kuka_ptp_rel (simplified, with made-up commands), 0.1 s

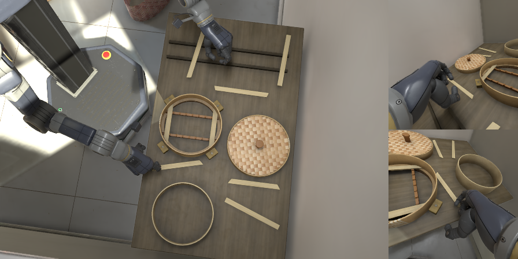R joints 18 22 -26 92 15 -78 30, 539 -126 22, -6 36 -93, 97 -19 -13, 37, tips 16 10 117, 16 81 115, 6 43 74, -10 40 66, -22 39 59. L joints 81 44 -79 105 51 -46 18, 544 257 133, 36 -36 -86, -93 -5 -36, 8, tips 18 -30 106, 18 -64 108, 6 -43 74, -10 -40 66, -21 -39 60. Torso joints 558. Base. Camera 810 -209 1463, -14 17 -98, 80 60 -1

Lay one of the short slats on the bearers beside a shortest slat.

R: PTP_REL {A1 -0.25, A2 1.18, A3 0.24, A4 0.85, A5 0.33, A6 -1.88, A7 0.53}
R: GRIP(23.7)
R: SET_thumb({thumb_x 0.3, thumb_y 1.1, thumb_z 0.2})
R: SET_index({index_x 0.2, index_y -3.8, index_z 0.0})
L: GRIP(8.0)
